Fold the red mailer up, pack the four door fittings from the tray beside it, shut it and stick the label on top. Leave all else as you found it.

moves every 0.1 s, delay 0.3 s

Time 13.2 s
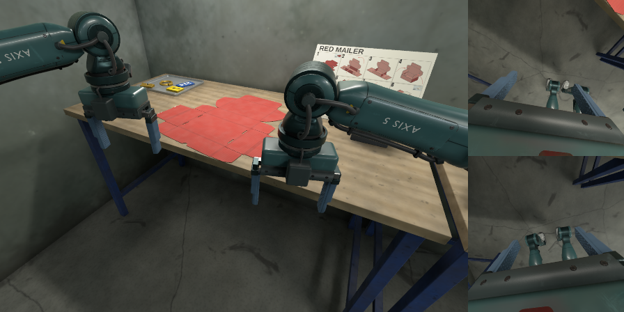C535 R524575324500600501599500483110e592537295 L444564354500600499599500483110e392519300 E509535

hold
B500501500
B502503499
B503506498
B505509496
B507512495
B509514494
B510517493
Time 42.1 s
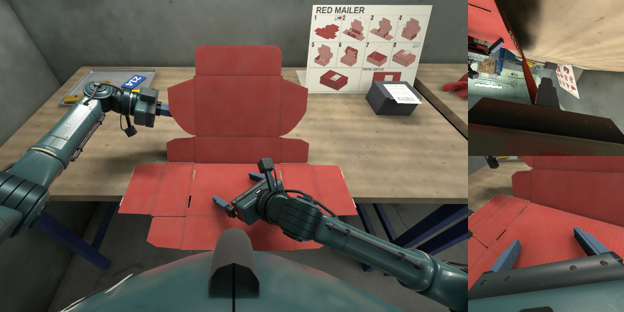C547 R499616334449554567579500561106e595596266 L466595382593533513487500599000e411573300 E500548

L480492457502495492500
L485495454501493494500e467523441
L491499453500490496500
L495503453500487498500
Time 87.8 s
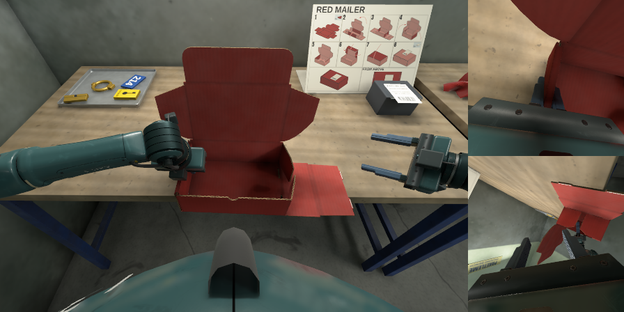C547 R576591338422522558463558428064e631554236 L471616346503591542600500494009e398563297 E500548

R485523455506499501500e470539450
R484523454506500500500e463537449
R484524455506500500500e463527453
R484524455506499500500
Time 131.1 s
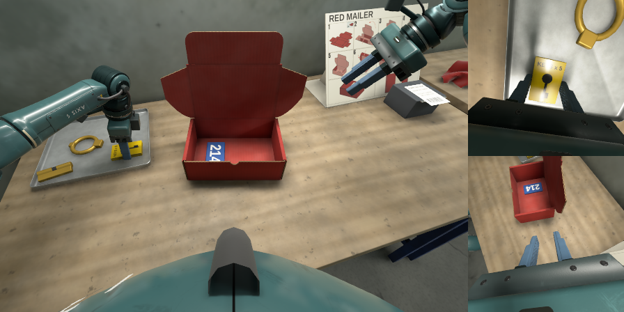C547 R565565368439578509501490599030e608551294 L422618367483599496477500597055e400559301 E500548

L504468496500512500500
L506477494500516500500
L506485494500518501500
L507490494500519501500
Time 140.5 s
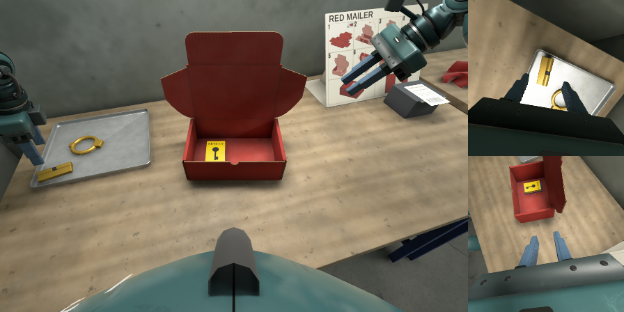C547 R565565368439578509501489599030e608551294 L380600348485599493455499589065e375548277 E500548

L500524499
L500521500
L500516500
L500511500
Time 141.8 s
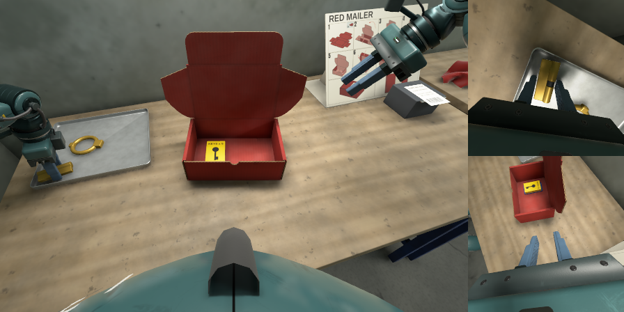C547 R565565368439578509501490599030e608551294 L379618347484598492455500589037e377554278 E500548

hold
hold
L500500500500500500504
hold
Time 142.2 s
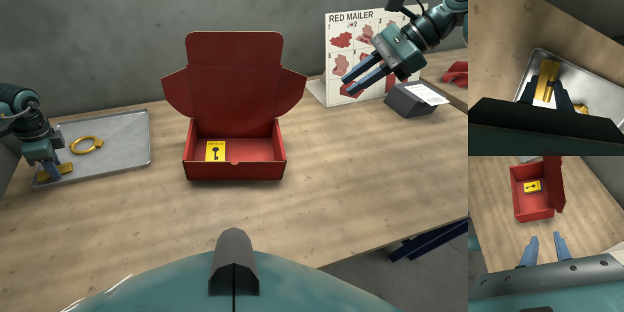C547 R565565368439578509501490599030e608551294 L379618347484598492455500589033e377554278 E500548

L500491499
L500477499
L504467501500503500500
L513466502500508500500
L520472502500513500500
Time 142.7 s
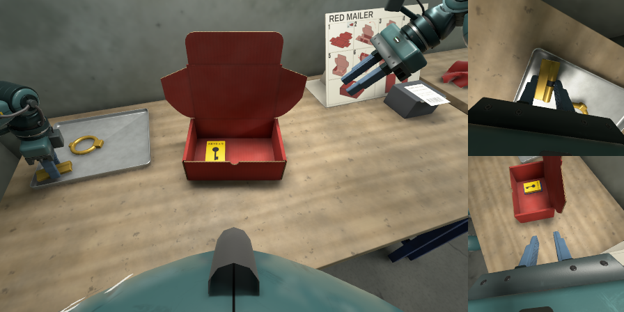C547 R565565368439579509501490599030e608551294 L379614347484598492455500589033e376552277 E500548

L524481502500517500500
L526488503500519500500
L527492503500519500500
L526493503500518500500
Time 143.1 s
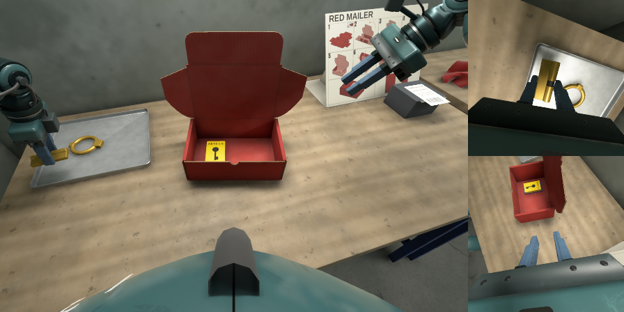C547 R565565368439578509501490599030e608551294 L387602348483598495471500596033e376549278 E500548

L526493503500518500500
L526492503500518500500
L527492503500519500500
L527493504500519500500
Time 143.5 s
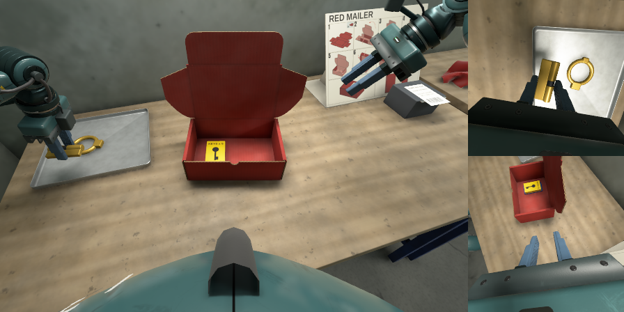C547 R565565368439578509501490599030e608551294 L398599349483598500499500600033e377549280 E500548

L527493504500518500500
L527492503500518500500
L527492503500518500500
L526492503500518500500
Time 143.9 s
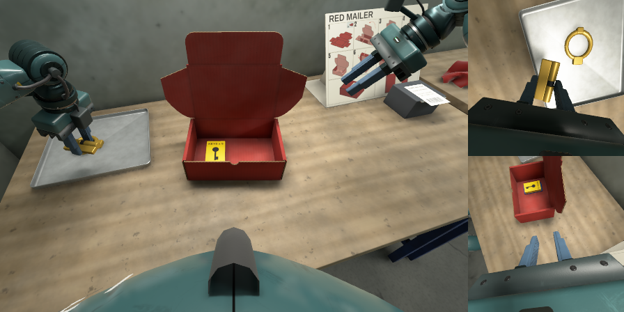C547 R565565368439578509501490599030e608551294 L408596350483598504523500597033e379549283 E500548

L527493503500519500500
L528493503500519500500
L530493504500518500500
L531494504500518500500
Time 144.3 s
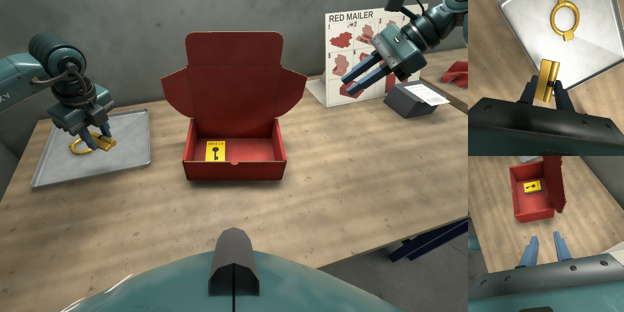C547 R565565368439579509501490599030e608551294 L421593352485598509552500586033e383549288 E500548

L533495504500519500500
L535497505500519500500
L538498506500518500500
L541500507500518500500
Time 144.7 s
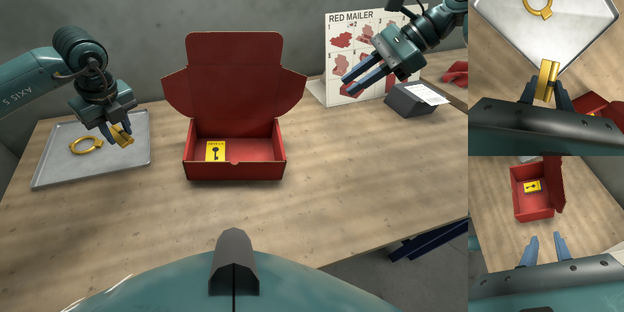C547 R565565368439579509501490599030e608551294 L434591353488598513573500568033e388549294 E500548

L545501508500518500500
L547502509500519500500
L547502509500519500500
L547503508500518500500
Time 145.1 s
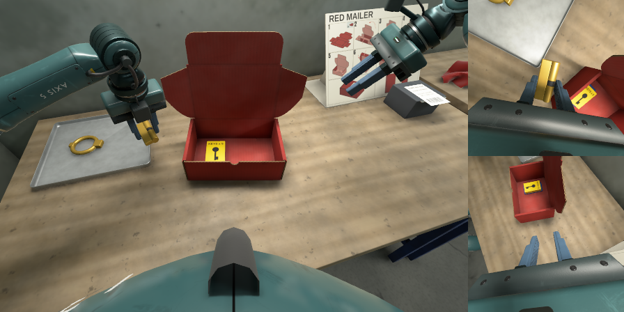C547 R565565368439579509501490599030e608551294 L452591356492599515589500546033e398549302 E500548

L548503508501518500500
L548502508501519500500
L548502508500519500500
L537502506500514500500
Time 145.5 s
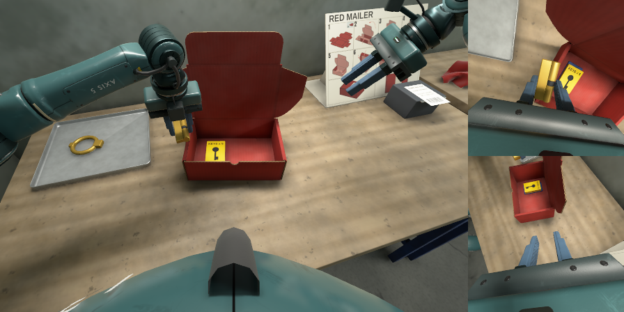C547 R565565368439579509501490599030e608551294 L472592359497599517598500519033e412549310 E500548

L518501503
hold
L499499500500500499500
hold
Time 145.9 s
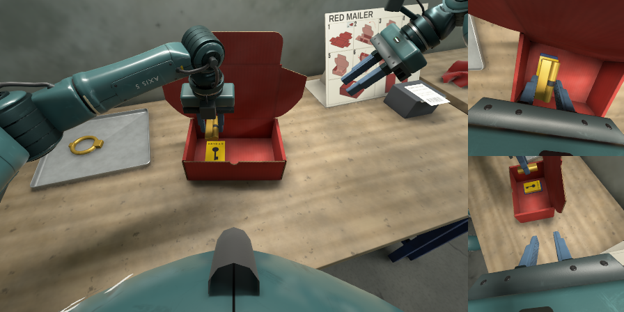C547 R565565368439578509501490599030e608551294 L487593362499599517600501500033e423548314 E500548

hold
L499513500
L499526500
L498532499
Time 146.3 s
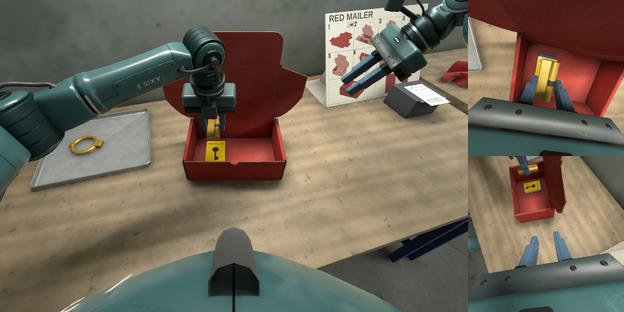C547 R565565368439578509501490599030e608551294 L487593362500599517600500499033e423549314 E500548

L499529499501501500500
L500525499
L500520500500500500500
L500515500
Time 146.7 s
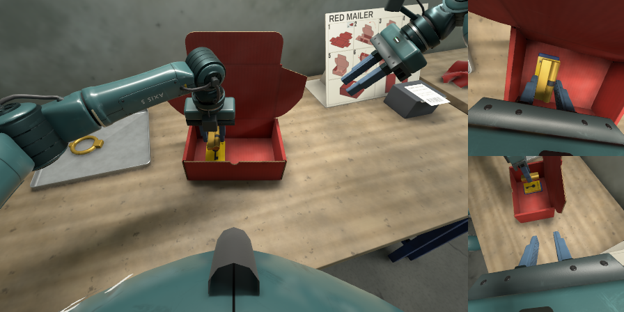C547 R565565368439578509501490599030e608551294 L487605361500598517600500499033e423554312 E500548

L500510501
L500505500
hold
hold
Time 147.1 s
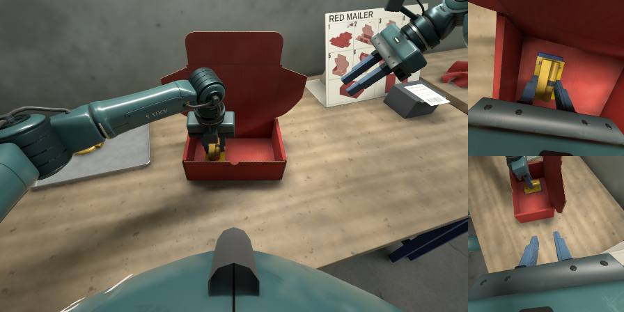C547 R565565368439578509501490599030e608551294 L487613362500599517600500499033e423557312 E500548

hold
L500500500500500500540
L500500500500500500540
L500500500500500500540
L500500500500500500540e501504499
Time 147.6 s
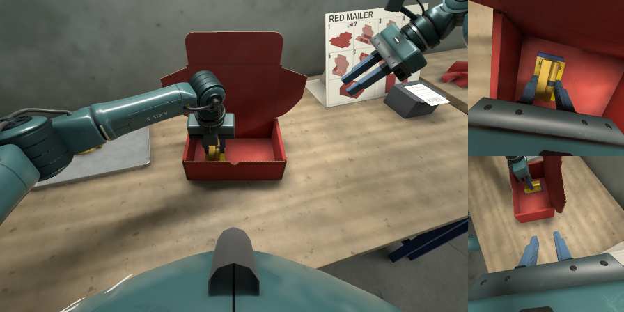C547 R565565368439578509501490599030e608551294 L487613362500599517600500499034e423557311 E500548

L500500500500500500536
hold
hold
hold
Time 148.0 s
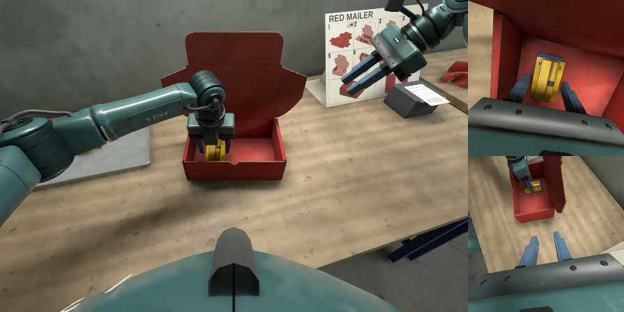C547 R565565368439578509501490599030e608551294 L487613362500599517600500499070e423558311 E500548

hold
hold
L500488499
L500466497
L497452495500499500500
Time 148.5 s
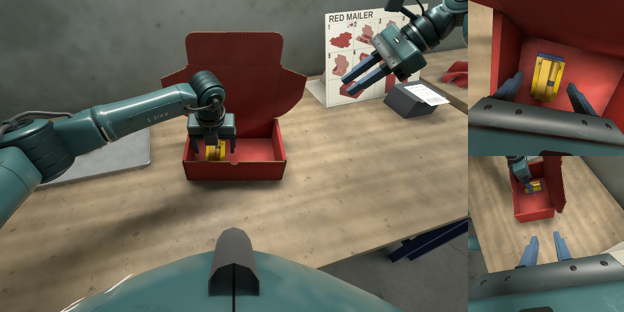C547 R565565368439578509501490599030e608551294 L487613362500599517600500499088e423558311 E500548

L491450495500497500500
L477462497500493500500
L460480499500487500500
L449494500500483500500
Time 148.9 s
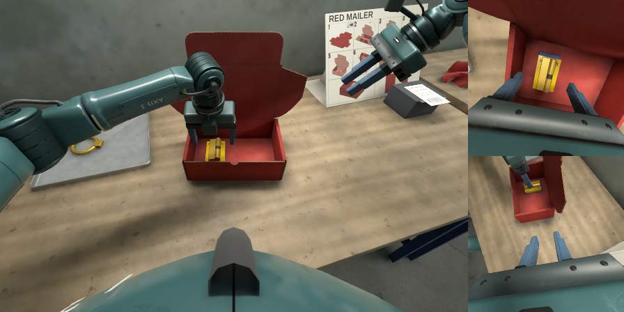C547 R565565368439578509501489599030e608551294 L486599360500598517600500500088e420551313 E500548

L445497501500482500500
L445498501499481500500
L446499502499481500500
L447500503500482500500
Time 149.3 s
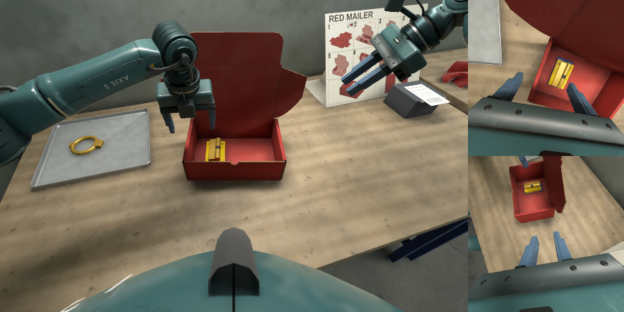C547 R565565368439578509501490599030e608551294 L469590360497598518598500520088e407548308 E500548

L447502504500482500500
L449504506500481500500
L450505509500481501500
L452506510500481501500
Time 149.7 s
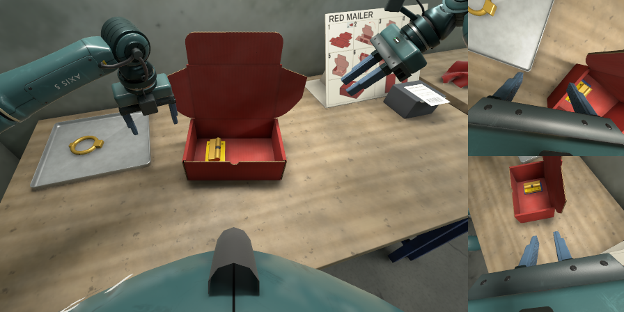C547 R565565368439578509501490599030e608551294 L445590361492598516589500546088e395547300 E500548

L452507510500482500500
L453508511500482500500
L453508511500481500500
L453508510500481500500
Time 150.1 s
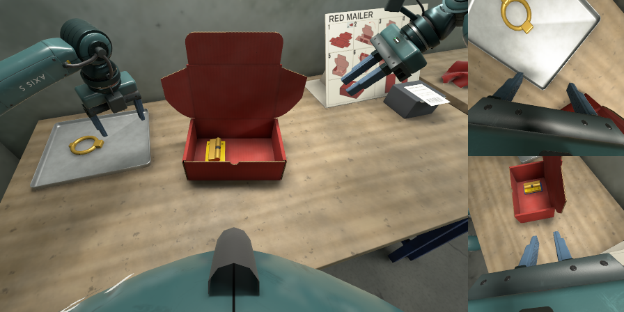C547 R565565368439578509501490599030e608551294 L424592365488598512573500569088e389547295 E500548

L453508510501482500500
L454508511501482500500
L455507510500482500500
L465505508500486501500
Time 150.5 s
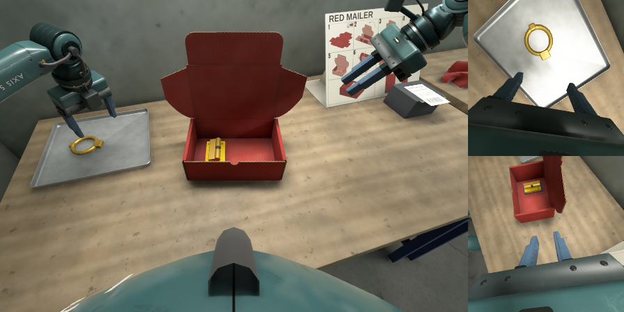C547 R565565368439578509501489599030e608551294 L404596370485599508551500586088e388547294 E500548

L482503504500493501500
L495501502
hold
hold
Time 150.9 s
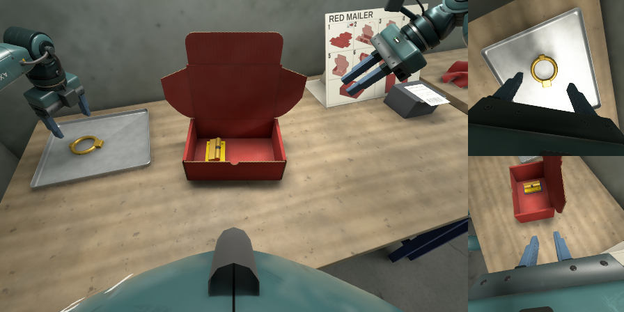C547 R565565368439579509501489599030e608551294 L387599374483598505530500595088e390546296 E500548

hold
L501514499
L502529499501501500500
L502534499
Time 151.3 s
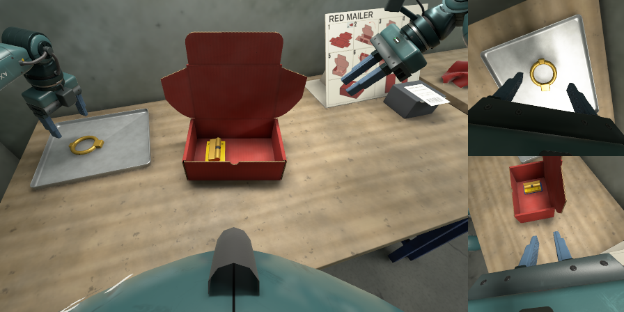C547 R565565368439578509501490599030e608551294 L386599374483598505530500596088e390546296 E500548

L501529500500501500500
L500524500
L500521500
L500517500
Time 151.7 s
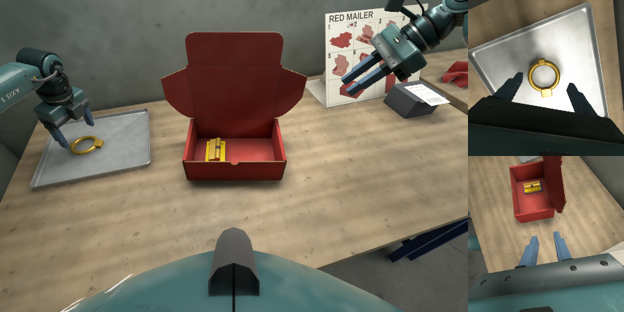C547 R565565368439578509501490599030e608551294 L387611374483598506531500595088e391551296 E500548

L500512500
L500506500
hold
hold
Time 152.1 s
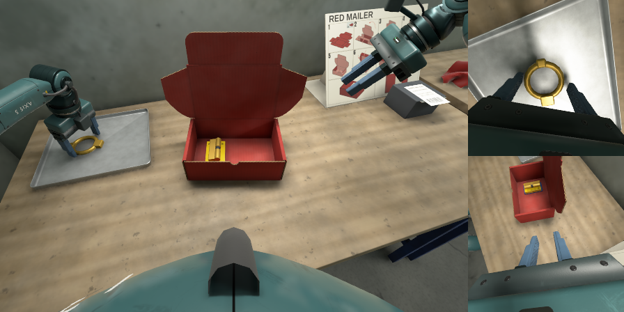C547 R565565368439578509501490599030e608551294 L387619374483598505531500595088e392554296 E500548

L500500500500500500493
L500499500
L500499501501500499493
hold
L500499501500500500493
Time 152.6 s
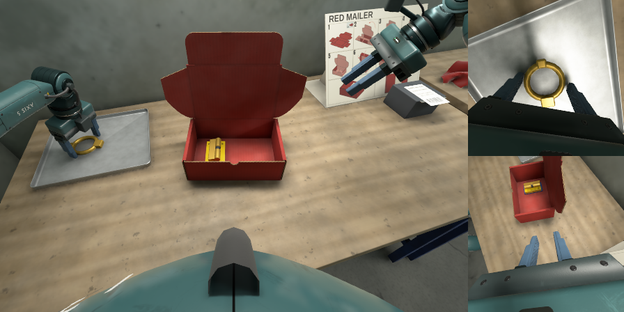C547 R565565368439578509501489599030e608551294 L387619374483598505531501595081e392554296 E500548

hold
hold
hold
hold
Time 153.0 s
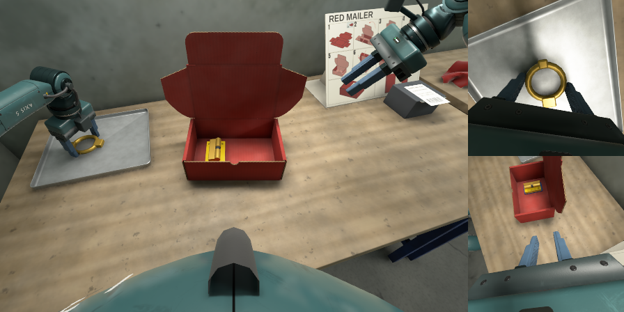C547 R565565368439578509501490599030e608551294 L387619374483598505531500595079e392554296 E500548

hold
L500498499
hold
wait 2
L500483500
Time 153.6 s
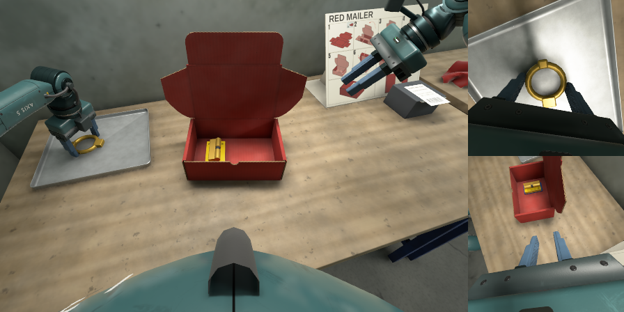C547 R565565368439578509501490599030e608551294 L387618374483598505531500595079e392554296 E500548

L502468499500501500500
L512461497501504500500
L524464494500509500500e492493494
L537471491500514500500e494497496
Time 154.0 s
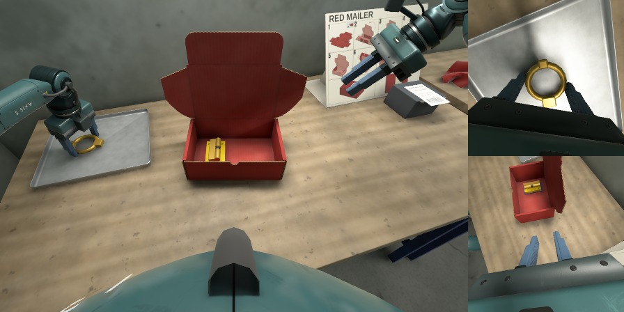C547 R565565368439579509501490599030e608551294 L387614374483598505531500595079e391552295 E500548

L547479489500517500500e496498497
L552483488500518500500e499497500
L553483489500519500500
L553484489499519500500
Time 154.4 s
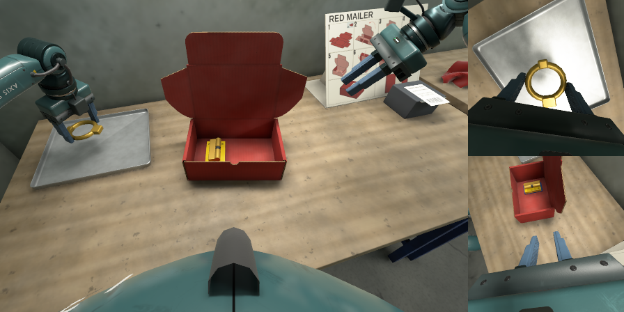C547 R565565368439578509501490599030e608551294 L399601371485598509546499589079e387549293 E500548

L554485489499519500500
L554487490500519500500
L555489492500518500500
L556492495500516500500
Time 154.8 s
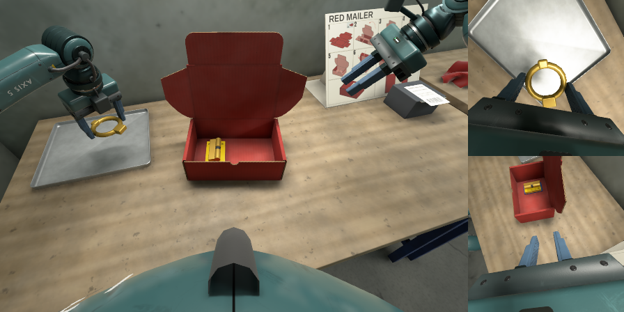C547 R565565368439578509501490599030e608551294 L421594366487598512568500573079e390548296 E500548

L556496497500515500500
L556499499500515500500
L556501501500515500500
L556502502500514500500
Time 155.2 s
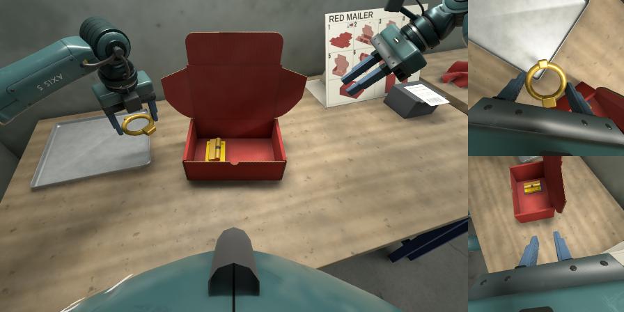C547 R565565368439579509501490599030e608551294 L445590362491598515585500553079e399548303 E500548

L556502502500514500500
L557502502500513500500
L557502502500513500500
L556502502500514499500
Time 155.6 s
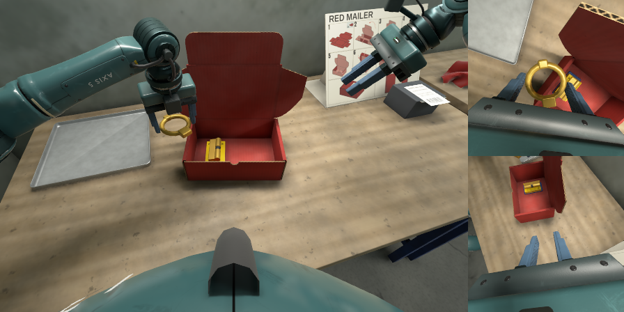C547 R565565368439579509501490599030e608551294 L469591362494598516594500534079e414548311 E500548

L556501501500514499500
L556502501501514500500e547500505
L553501501501513500500
L533500500500508500500
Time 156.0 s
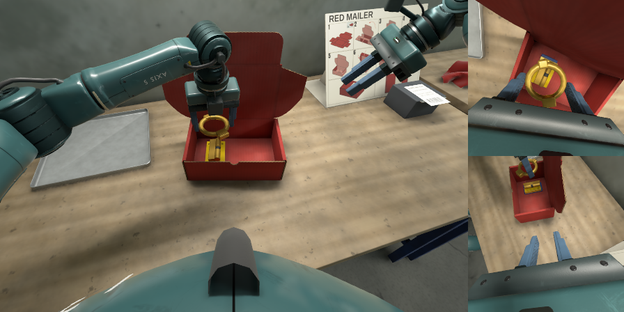C547 R565565368439579509501490599030e608551294 L493592363498599517599500514079e433547316 E500548

L511499500
hold
L499499500500500499500
L500502500
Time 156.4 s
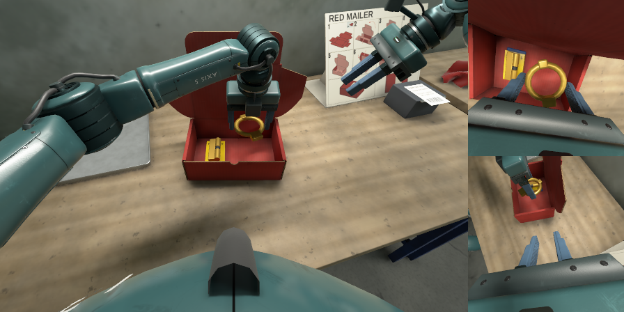C547 R565565368439578509501490599030e607551294 L511593363499598518600501499079e446546316 E500548

L500517500
L500533501
L500541501
L501540500
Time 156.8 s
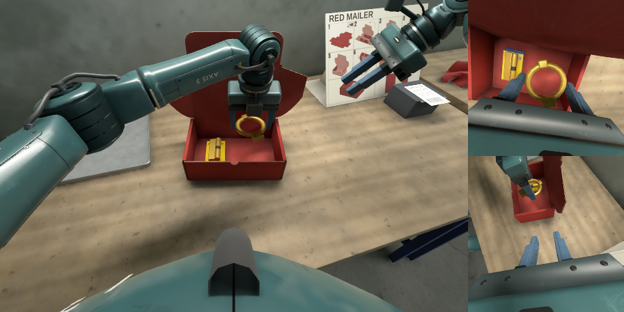C547 R565565368439578509501489599030e608551294 L511594363500598518600500499079e446548316 E500548

L501535499
L501528500
L500519500
L500510500
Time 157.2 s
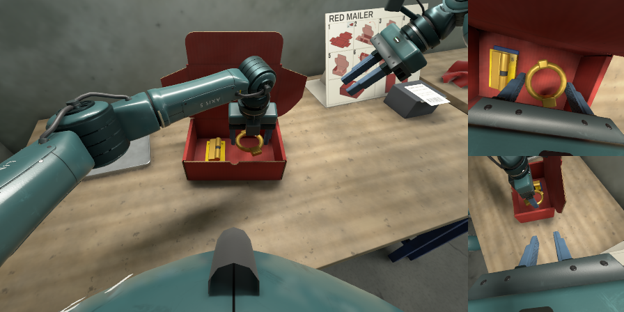C547 R565565368439578509501490599030e608551294 L511611363500598517600500499079e447556314 E500548

L499504500
hold
hold
L500499500
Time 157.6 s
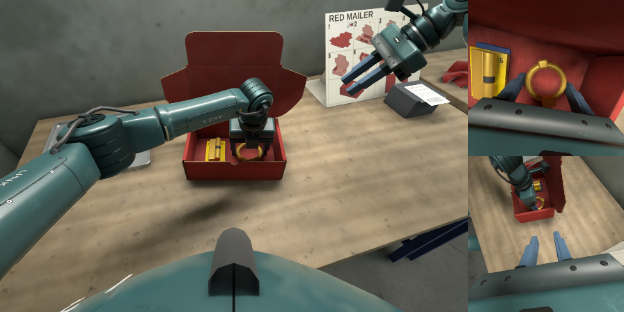C547 R565565368439578509501490599030e608551294 L511618363500598518600500499079e448558313 E500548

hold
hold
L500500500
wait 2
R498500502 L500501500500500500510
R496499503 L500497500
R495499504 L500477498
R495499504 L500455497
R495498504 L500445496e495478506
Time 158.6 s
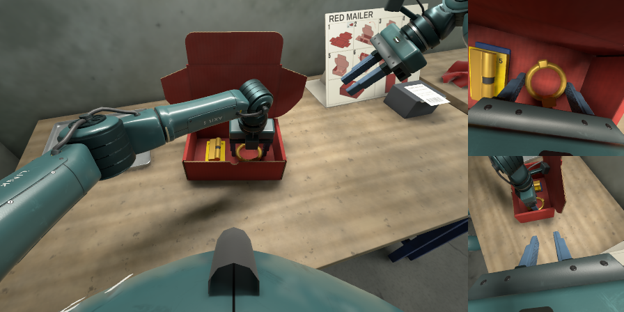C547 R564565368439578509501490599030e607551295 L511619363500598518600500499084e448558313 E500548

R495499504 L498447495499499499500
R495499504 L487457494498494496500
R495499504 L475469493496488493500
R494499504499500500500 L468481493494485491500
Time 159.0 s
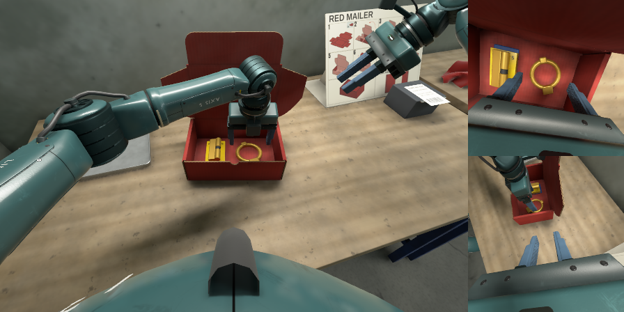C547 R562564370439578509501489599030e605550297 L511600362501598518600500499089e445549316 E500548

R495500504 L467487494494485490500
R496500504 L468490494494485490500
R495499504 L468491493494484490500
R495499504 L467491494494484490500
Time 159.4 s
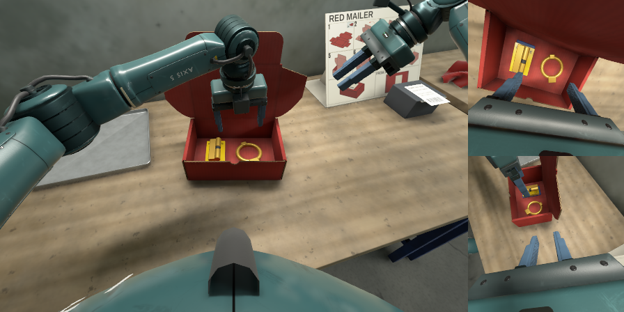C547 R560564372439578508501490600030e603550298 L501588359509599512598489517089e430548315 E500548

R495499504 L467490494495485490500
R495499504 L468489494495485491500e468509485
R495499504 L468490494494484491500
R495499504 L467490495494484490500
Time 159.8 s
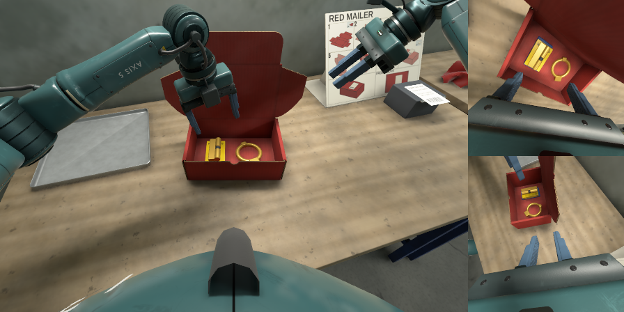C547 R558564373439579508501491600030e601549300 L487584357521597507589478540089e414551310 E500548

R495499504 L467490495494485490500
R495499504 L467490495494485490500
R496499504 L468489495494485490500
R496499504 L470489498494485491500
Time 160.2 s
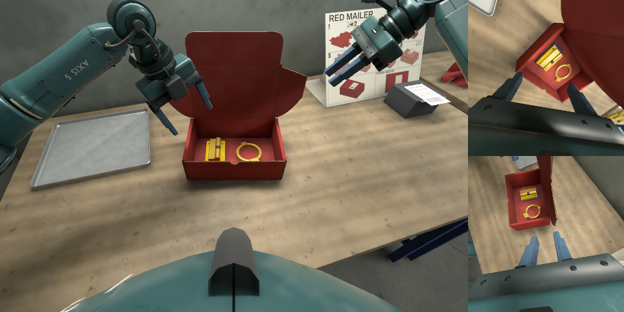C547 R556563375439579508501491600030e599548302 L473579355534594506573470562089e401554303 E500548

R495499504 L472489501494485491500
R495500504 L475489508493484491500
R495500504 L479488515492484491500
R496499504499500500500 L486488523491485492500
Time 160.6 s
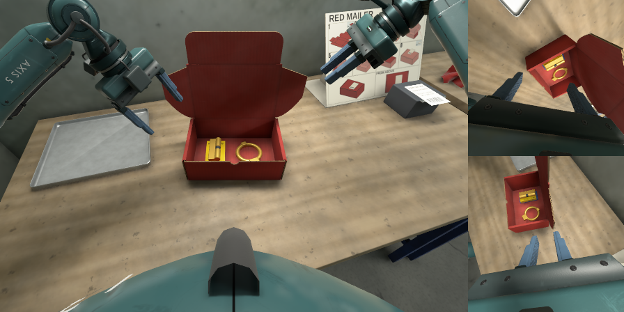C547 R554563377439578508501490600030e597547303 L459574354545589507552468579089e391555295 E500548

R495499504 L491487529490486493500
R495499504 L494487536490486493500
R495500504 L496487539489486494500
R497499503 L497487539490486494500
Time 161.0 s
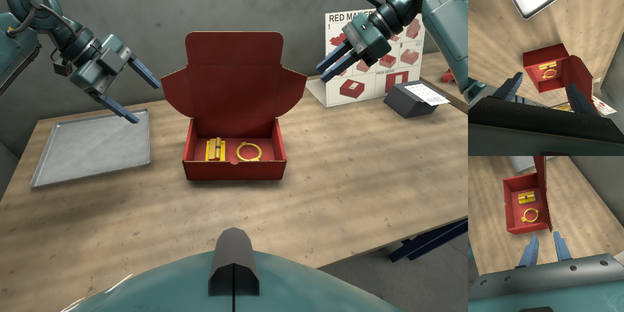C547 R552562379439579507501491600030e594546305 L451569361554584507529473592089e392552296 E500548

R498500502 L498488535491487495500
R497499502 L499493523494491497500
R497499502 L500497510
L499499503500499500500
